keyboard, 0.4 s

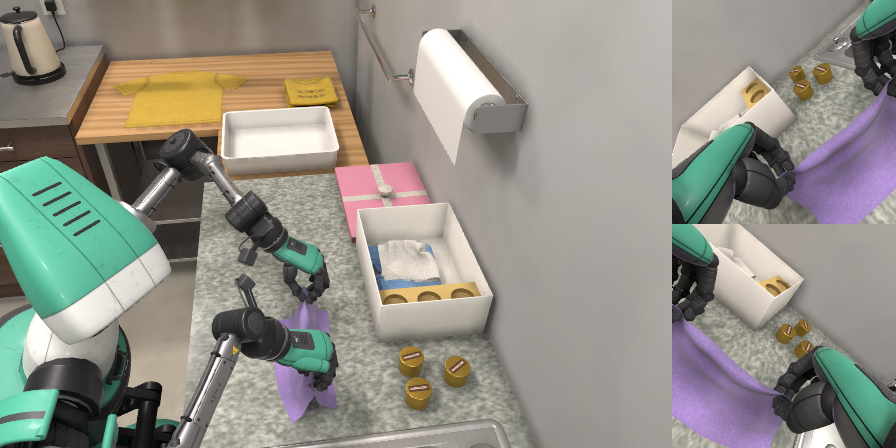R -39 803 560, 2 100 8, 97 -4 25, 0, tips 16 39 122, 21 53 124, 4 53 124, -13 50 122, -28 52 109. L -56 804 736, 2 100 -7, -100 2 6, 0, tips 16 -40 122, 21 -54 124, 5 -56 124, -12 -52 122, -27 -54 109. Base. Camera 890, 0 64 77, 100 0 0

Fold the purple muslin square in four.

R> a13 r28 s2 q3 L> a23 r28 s3 q4 x1
